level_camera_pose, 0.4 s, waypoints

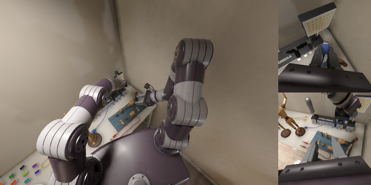R -7 599 358, -75 63 20, 26 0 97, 41. L -140 690 564, -2 79 61, 99 -6 11, 20. Base. Camera 917, 0 82 57, 100 0 0
R498650339425563520526500597041 L465672391498579561599494511020 B500500500

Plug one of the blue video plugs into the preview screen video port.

L469670397503575566600494502000 B500500499
